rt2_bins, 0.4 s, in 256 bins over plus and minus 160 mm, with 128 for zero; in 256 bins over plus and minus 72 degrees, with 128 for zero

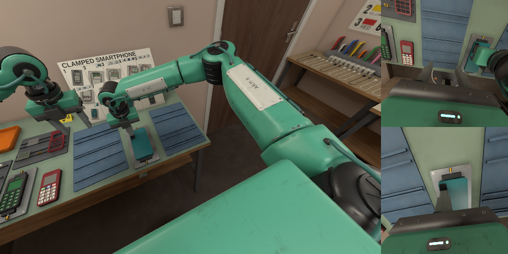R 612 29 50, 0 0 -100, -1 -100 0, 0. L 575 170 193, 0 0 -100, 0 -100 0, 58. Base. Camera 127 -33 551, 59 -29 -75, -44 -90 0

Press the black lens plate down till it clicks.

0 117 87 164 129 128 128 162 128 128 128 128 128 128 120 128 128 128
